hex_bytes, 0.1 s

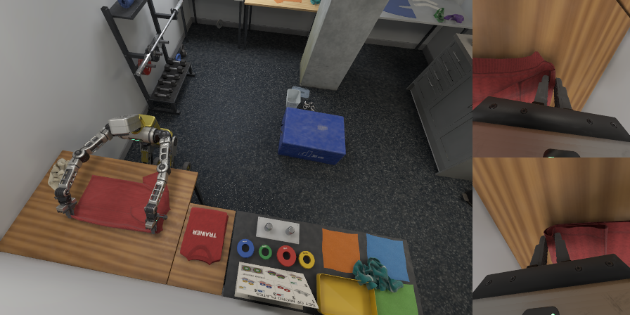R -1148 1503 346, -9 85 -52, 14 53 84, 16. L -537 1503 241, -9 85 -52, -15 -53 -84, 13. Base. Camera 2361, 2 87 49, 100 -2 0

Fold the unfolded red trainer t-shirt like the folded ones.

8007F57F0800800800B947F980C7EA800800800B91800800800
